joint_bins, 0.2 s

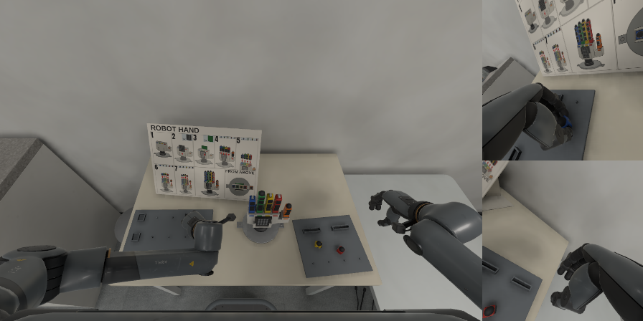R joints -36 59 -1 122 31 -39 29, 392 -424 177, -1 0 -100, 100 -1 -1, 33, tips 17 22 124, 26 71 125, 6 72 124, -13 40 67. L joints 23 39 -85 98 -1 -86 133, 400 151 27, 0 0 -100, -70 -72 0, 19, tips 17 -30 123, 25 -66 124, 6 -65 124, -13 -40 65. Torso joints 853. Base. Head 0 53. Camera 125 0 800, 61 0 -79, 0 -100 0

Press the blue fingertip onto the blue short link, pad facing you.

128 128 128 127 128 128 128 88 128 128 128 128 128 128 128 128 128 128 128 128 132 133 126 140 129 123 125 9 128 128 128 128 129 127 128 129 128 128 128 127 129 128 128 128 128 128
